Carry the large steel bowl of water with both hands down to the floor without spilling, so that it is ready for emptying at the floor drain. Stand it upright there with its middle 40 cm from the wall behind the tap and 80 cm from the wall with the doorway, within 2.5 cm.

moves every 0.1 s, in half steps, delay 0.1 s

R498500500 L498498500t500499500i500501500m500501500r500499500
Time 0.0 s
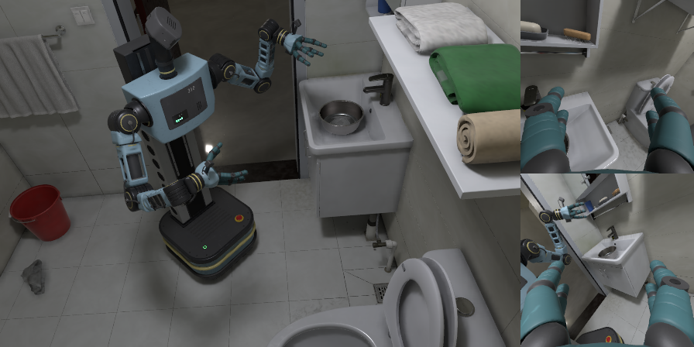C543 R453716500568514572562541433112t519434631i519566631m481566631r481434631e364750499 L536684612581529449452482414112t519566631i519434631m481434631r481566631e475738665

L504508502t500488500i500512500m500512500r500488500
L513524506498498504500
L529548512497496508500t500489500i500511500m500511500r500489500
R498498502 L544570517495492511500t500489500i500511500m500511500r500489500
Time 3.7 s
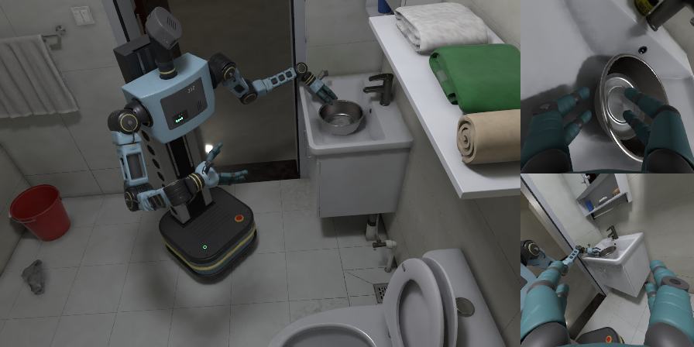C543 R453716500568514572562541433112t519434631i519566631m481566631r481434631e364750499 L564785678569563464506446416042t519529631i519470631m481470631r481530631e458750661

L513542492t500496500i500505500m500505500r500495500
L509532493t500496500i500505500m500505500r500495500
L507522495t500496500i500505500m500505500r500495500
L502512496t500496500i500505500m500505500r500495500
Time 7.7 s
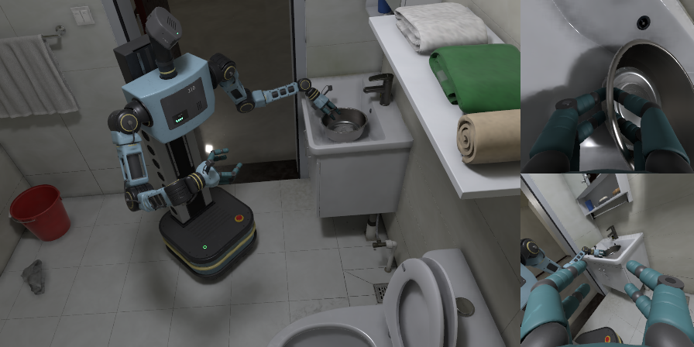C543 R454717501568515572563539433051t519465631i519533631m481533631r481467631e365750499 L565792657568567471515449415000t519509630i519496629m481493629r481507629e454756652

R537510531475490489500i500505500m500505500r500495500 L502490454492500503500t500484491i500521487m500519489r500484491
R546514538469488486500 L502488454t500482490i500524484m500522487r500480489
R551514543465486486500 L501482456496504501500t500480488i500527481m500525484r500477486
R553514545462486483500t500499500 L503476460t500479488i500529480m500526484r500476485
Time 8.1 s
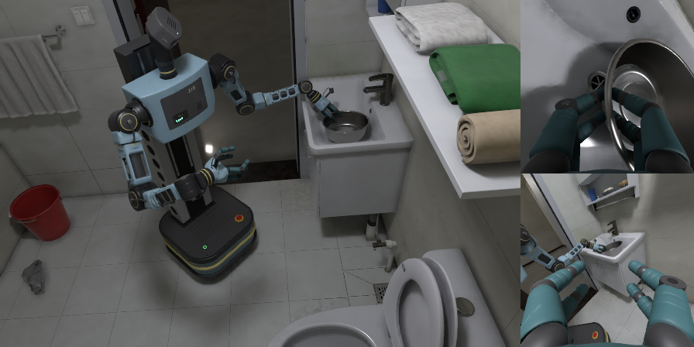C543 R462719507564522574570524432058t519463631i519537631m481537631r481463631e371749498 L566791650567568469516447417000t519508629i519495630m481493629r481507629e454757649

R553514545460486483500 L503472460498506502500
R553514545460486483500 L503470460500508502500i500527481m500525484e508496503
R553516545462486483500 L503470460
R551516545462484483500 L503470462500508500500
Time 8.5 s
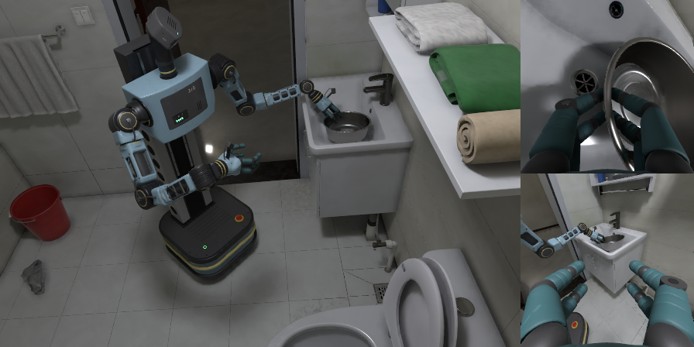C543 R471722514561532573576502435059t519462631i519538631m481538631r481462631e378746498 L567787644565568467514447417000t519508629i519495630m481493629r481507629e456757649

R549516544462484483500 L503472462500508500500
R547514544462486483500 L505474462502508500500
R547514542462486483500 L504476464502508500500
R545514542462486483500 L502476466504508500500
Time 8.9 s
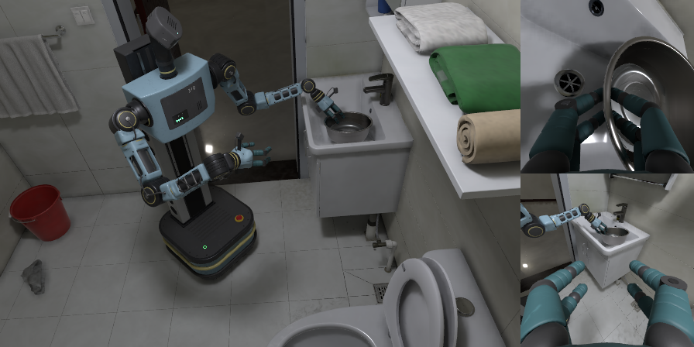C543 R479725521558542570581482444059t519462631i519538631m481538631r481462631e385743498 L568784638563569465511447416000t519508629i519495630m481493629r481507629e457757648

R545514542462486483500 L502474470
R543516542460486483500 L501476472504506500500
R543516542460486483500 L503476474504506502500
R542514539462484483500 L503474476504506502500
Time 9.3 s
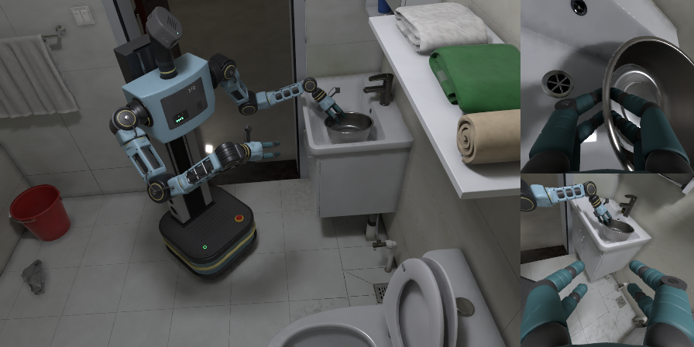C543 R486727527556551565583466455059t519462631i519538631m481538631r481462631e389740498 L568781634562570465509449414000t519507629i519495630m481493629r481507629e458756648

R540514539462484483500 L503472478504506500500
R538516539462486483500 L502472480504506500500
R538514539462486483500 L502470482
R538514537462486483500 L502470482502506500500
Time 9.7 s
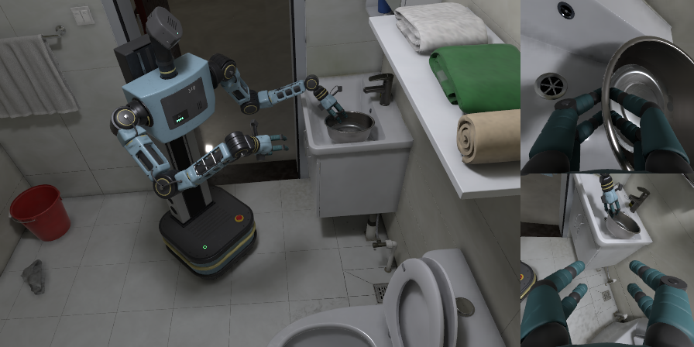C543 R493730534556559558582450472059t519462631i519538631m481538631r481462631e395736499 L569777631560572465507451413000t519507629i519494630m481493629r481507629e461756648

R536514537462484483500 L503470478502506500500
R534516534462484483500 L503472474502508500500
R532516534462484483500 L503472472502506500500
R532516534462486483500 L501474472504506500500
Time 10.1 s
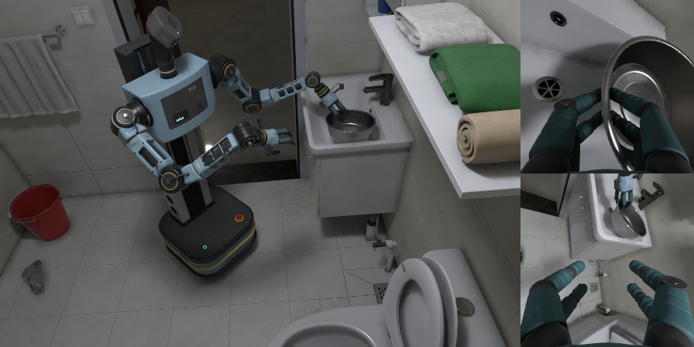C543 R500733540557566550579439491059t519462631i519538631m481538631r481462631e401733501 L570773629559573465505453412000t519507629i519494630m481493629r481507629e463754649

R532516534462486483500 L500474470504506500500
R530516534462486483500 L498476468508506499500t500482489i500530480
R528516534462486483500 L494476467510506499500
R526516533460484483500 L490478469512506499500t500482490m500527482r500474482
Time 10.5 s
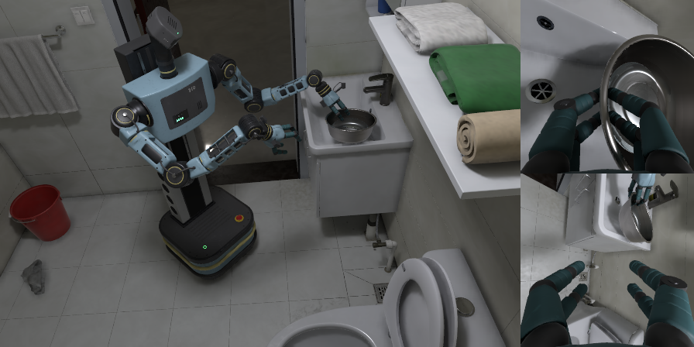C543 R505736545559570540573432511059t519462631i519538631m481538631r481462631e405730504 L570769624558574466503456410000t519506629i519494630m481493629r481507629e466754648

R526516535460484483500 L485476470514508500500
R526516535460484483500 L480478467514508500500
R524516535462484481500 L474480469514510500500
R522516531462486483500 L470482466514510502500e501496510
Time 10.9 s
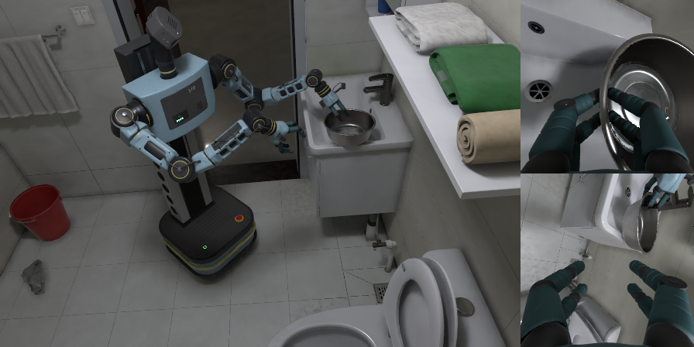C543 R511740551563572528563431535059t519462631i519538631m481538631r481462631e410726507 L568766619557576470499464407000t519506629i519494630m481493629r481507629e466753648

R520516531462486483500 L468486468512510501500
R521516529462486483500 L466488468512512501500
R520516531462484483500 L463490469510512501500
R519516528462484483500 L461492471508512501500
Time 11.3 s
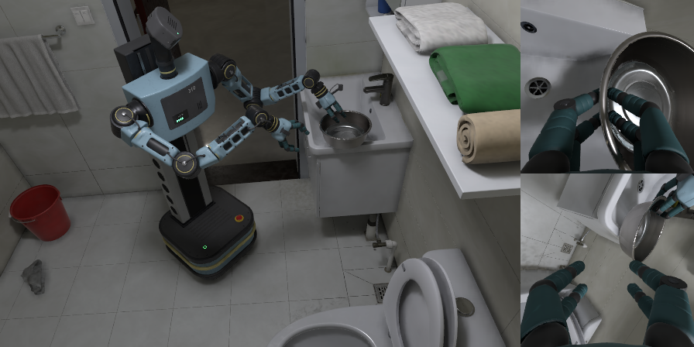C543 R515742556568571518553435555059t519462631i519538631m481538631r481462631e413724510 L563764614556578473495471405000t519506629i519494630m481494629r481508629e466753650

R517516528464484483500 L459494473504512500500
R513516524466486484500 L459496475502512502500
R511512524469488486500 L459498475502512502500m500525484r500472481
R510512519471490488500 L459498477502512502500
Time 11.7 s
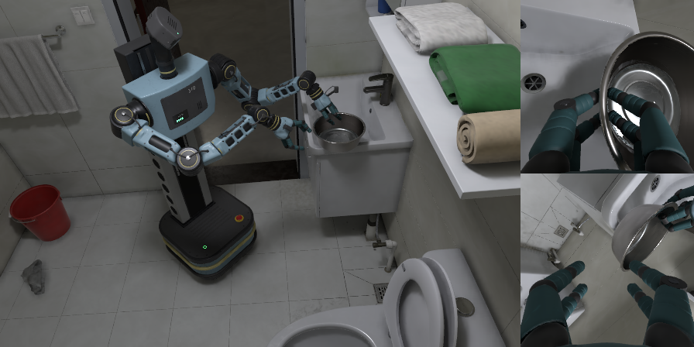C543 R518745560572568511544443569059t519462631i519538631m481538631r481462631e414723512 L557763610555579472490472404000t519506629i519494630m481494628r481508630e463754650

R508510517475490489500 L458500479502512502500
R504508515481492492500 L460498479500512502500
R503506510485494492500 L464498481500512502500
R501504506489496495500 L472498484502510502500
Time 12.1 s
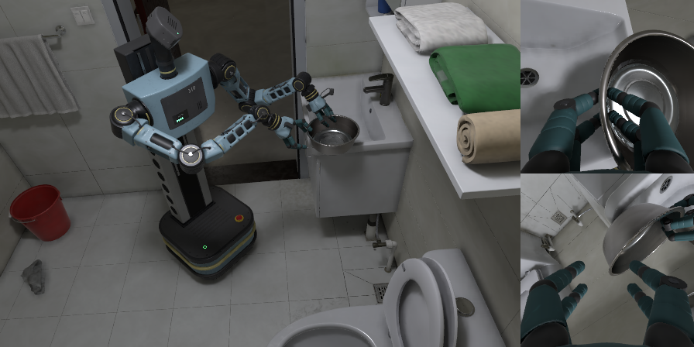C543 R519747562576565506537450579059t519462631i519538631m481538631r481462631e416722515 L551763607553579469485473405000t519506629i519494630m481495629r481508630e460755650

R501502504492496497500 L479500489
hold
R498500502
hold
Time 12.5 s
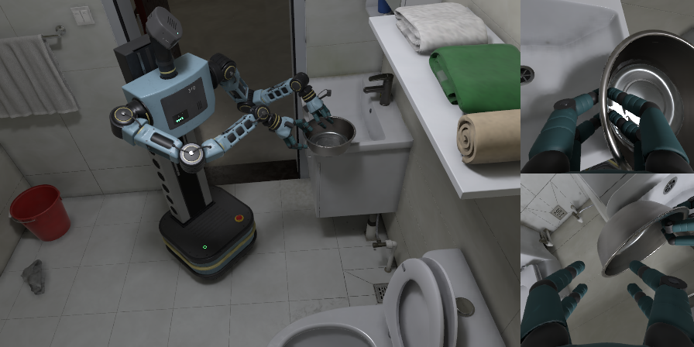C543 R520747563577564504535453581059t519462631i519538631m481538631r481462631e416722516 L548763605552579468483473405000t519506629i519494630m481495629r481508630e458755651

hold
hold
hold
L498498500500502500500m500524484r500471480
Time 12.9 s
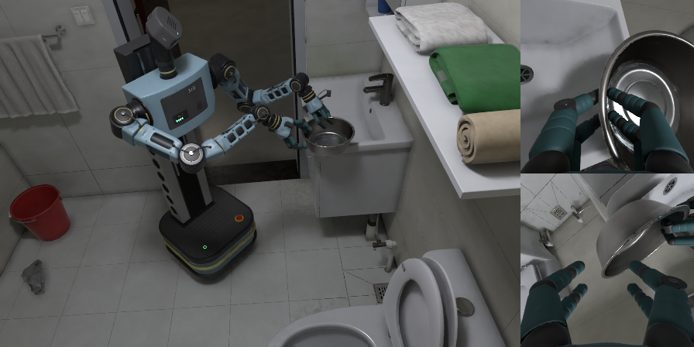C543 R520747563577564504535453581059t519462631i519538631m481538631r481462631e416722516 L548763605551579468482473405000t519506629i519494630m481495629r481508630e458755651

R496496500
Lt500485492i500527483m500521487r500474483
R496496500 Lt500488495i500521488m500516492r500480488
Lt500488494
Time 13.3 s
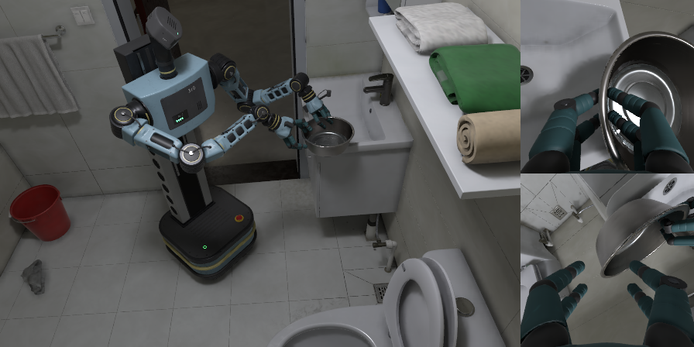C543 R520747563577564504534453581059t519462631i519538631m481538631r481462631e416722515 L548763605551579467482473405000t519507629i519494630m481494629r481508630e458755651

Lm500516491
Lt499487493i500523487m500518490r500478487
Li500521488m500516491r500479488
Lt500488494
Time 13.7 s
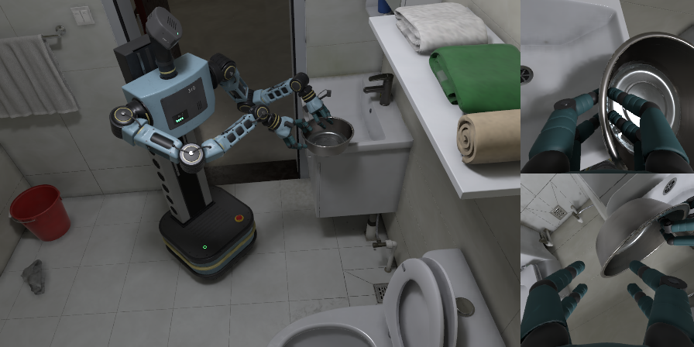C543 R520747563577564504535453581059t519462631i519538631m481538631r481462631e416722515 L548763605551579467482473405000t518507629i519494630m481494629r481508630e458755651

hold
hold
hold
hold
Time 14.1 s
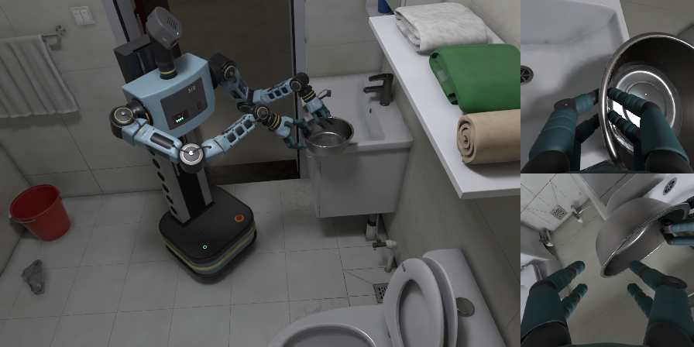C543 R520747563577564504534453581059t519462631i519538631m481538631r481462631e416722515 L548763605551579467481473405000t519507629i519494630m481494629r481508630e458755651

hold
hold
hold
hold
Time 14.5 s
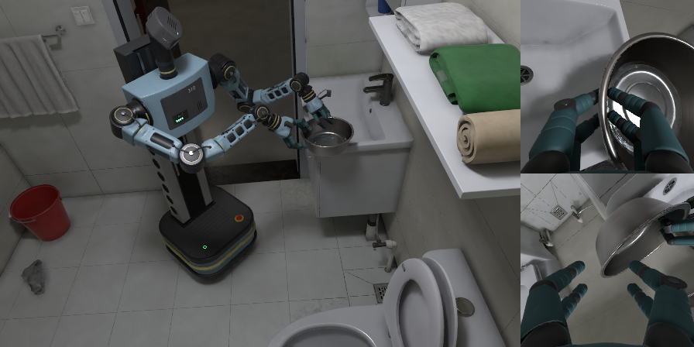C543 R520747563577564504535453581059t519462631i519538631m481538631r481462631e416722515 L548763605551579467481473405000t519507629i519494630m481494629r481508630e458755651

hold
hold
hold
hold
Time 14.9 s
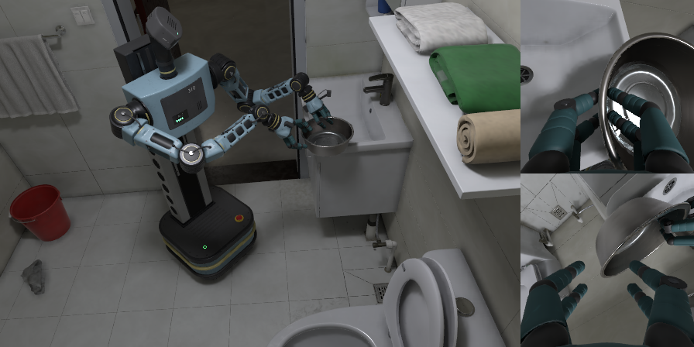C543 R520747563577564504535453581059t519462631i519538631m481538631r481462631e416722515 L548763605551579467481473405000t519507629i519494630m481494629r481507630e458755651

hold
hold
hold
hold
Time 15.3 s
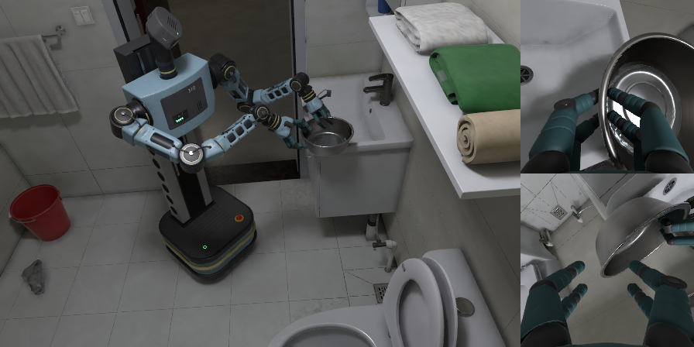C543 R520747563577564504535453581059t519462631i519538631m481538631r481462631e416722515 L548763605551579467481473405000t519507629i519494630m481494629r481507630e458755651

hold
hold
hold
hold
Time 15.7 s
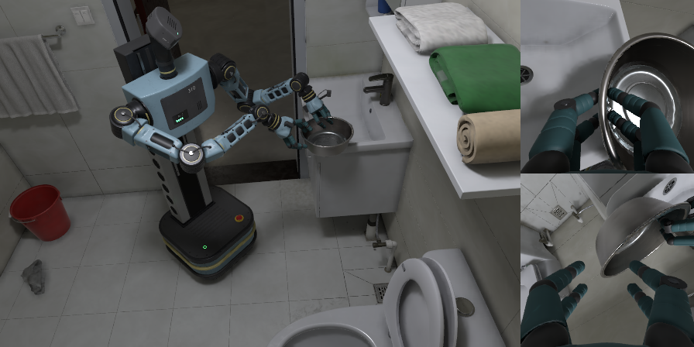C543 R520747563577564504535453581059t519462631i519538631m481538631r481462631e416722515 L548763605551579467481473405000t519507629i519494630m481493629r481507630e458755651

hold
hold
hold
hold
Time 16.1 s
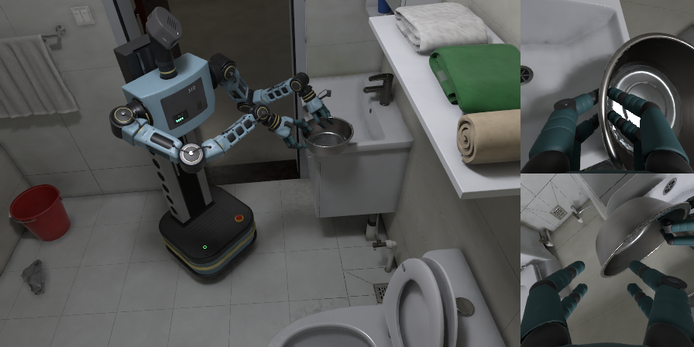C543 R520747563577564504535453581059t519462631i519538631m481538631r481462631e416722515 L548763605551579467481473405000t519507629i519494630m481493629r481507629e458755651

hold
hold
hold
hold
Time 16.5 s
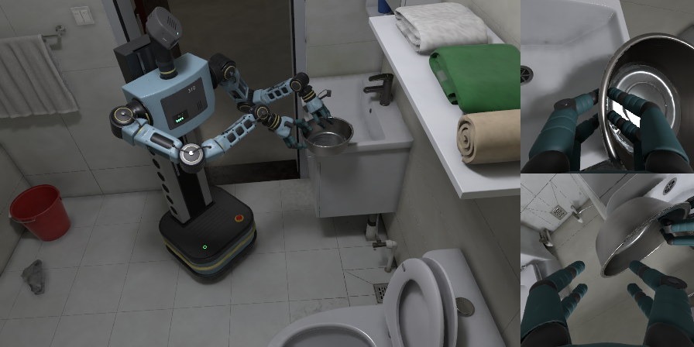C543 R520747563577564504535453581059t519462631i519538631m481538631r481462631e416722515 L548763605551579467481473405000t519507629i519494630m481493629r481507629e458755651

hold
hold
hold
hold
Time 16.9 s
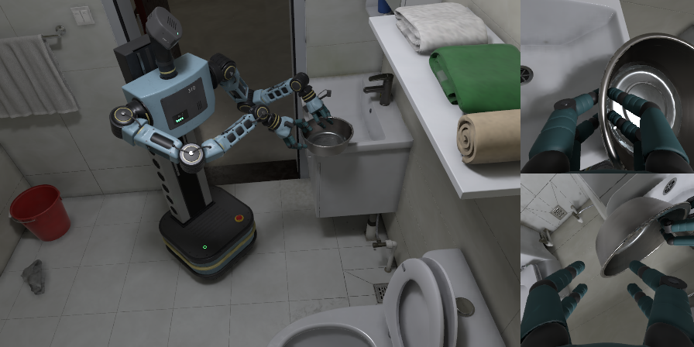C543 R520747563577564504535453581059t519462631i519538631m481538631r481462631e416722515 L548763605551580467481473405000t519507629i519494630m481493629r481507629e458755651

hold
hold
hold
hold
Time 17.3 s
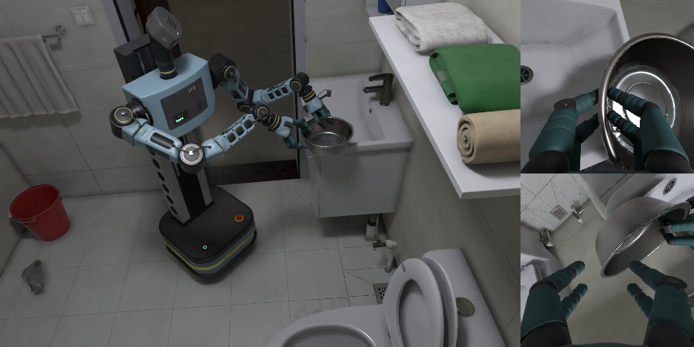C543 R520747563577564504535453581059t519462631i519538631m481538631r481462631e416722515 L548763605551580467481473405000t519507629i519494630m481493629r481507629e458755651

hold
Lt500487493i500520489m500517490
hold
hold
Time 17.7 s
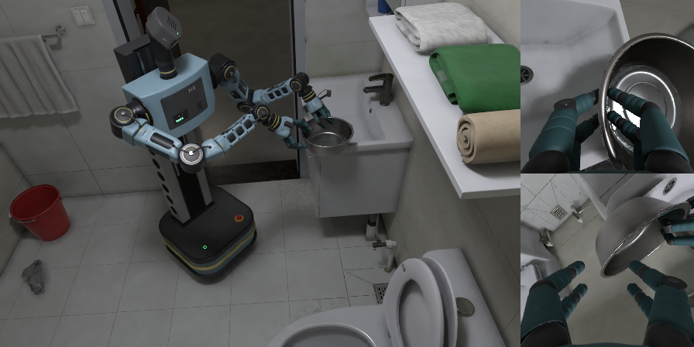C543 R520747563577564504535453581059t519462631i519538631m481538631r481462631e416722515 L548763605551580467481473405000t519507629i519494630m481493629r481507629e458755651

hold
hold
hold
hold
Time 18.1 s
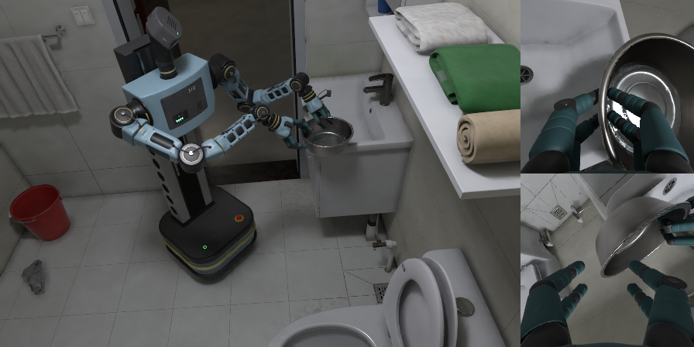C543 R520747563577564504535453581059t519462631i519538631m481538631r481462631e416722515 L548763605551579467481473405000t519507629i519494630m481493629r481507629e458755651

hold
hold
hold
hold
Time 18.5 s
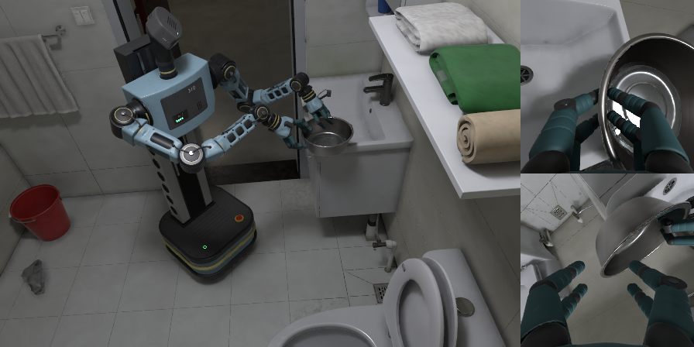C543 R520747563577564504535453581059t519462631i519538631m481538631r481462631e416722515 L548763605551579467481473405000t519507629i519494630m481493629r481507629e458755651

hold
hold
hold
hold
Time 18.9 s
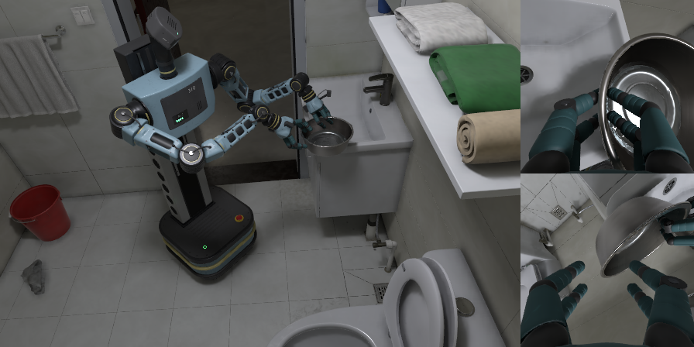C543 R520747563577564504535453581059t519462631i519538631m481538631r481462631e416722515 L548763605551579467481473405000t519507629i519494630m481493629r481507629e458755651

hold
hold
hold
hold
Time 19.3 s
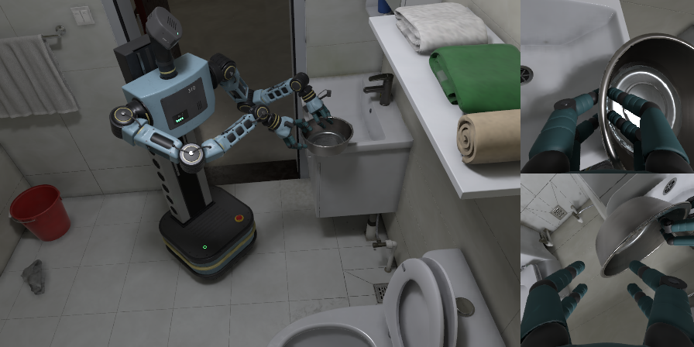C543 R520747563577564504535453581059t519462631i519538631m481538631r481462631e416722515 L548763605551579467481473405000t519507629i519494630m481493629r481507629e458755651

hold
hold
hold
hold
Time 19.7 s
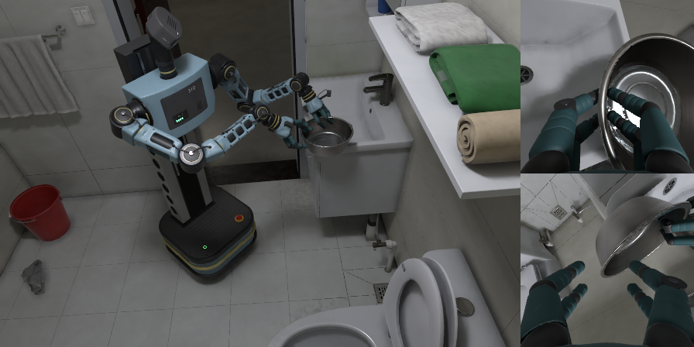C543 R520747563577564504535453581059t519462631i519538631m481538631r481462631e416722515 L548763605551580467481473405000t519507629i519494630m481493629r481507629e458755651

hold
hold
hold
hold
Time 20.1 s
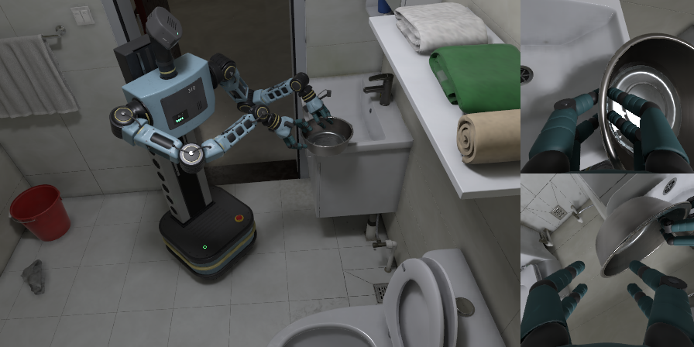C543 R520747563577564504535453581059t519462631i519538631m481538631r481462631e416722515 L548763605551580467481473405000t519507629i519494630m481493629r481507629e458755651

hold
hold
hold
hold
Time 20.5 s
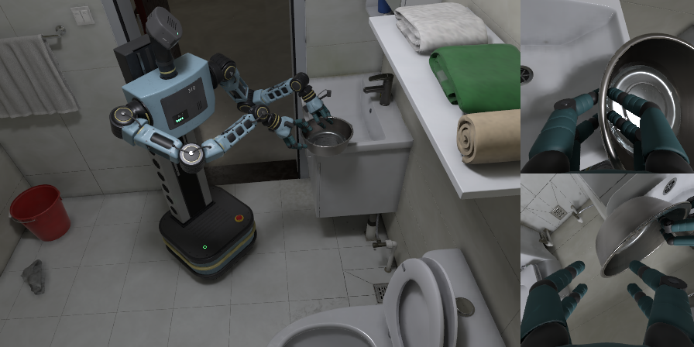C543 R520747563577564504535453581059t519462631i519538631m481538631r481462631e416722515 L548763605551580467481473405000t519507629i519494630m481493629r481507629e458755651

hold
hold
hold
hold
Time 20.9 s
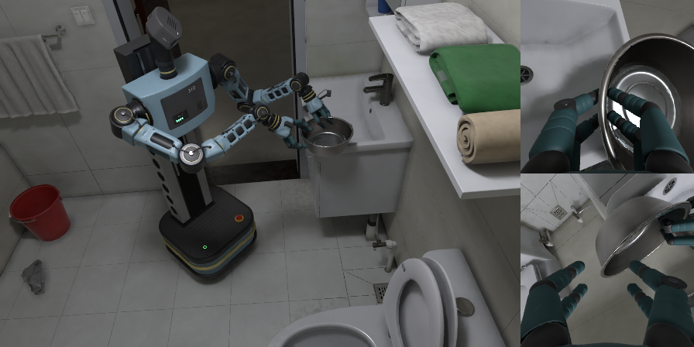C543 R520747563577564504535453581059t519462631i519538631m481538631r481462631e416722515 L548763605551580467481473405000t519507629i519494630m481493629r481507629e458755651

hold
hold
hold
hold
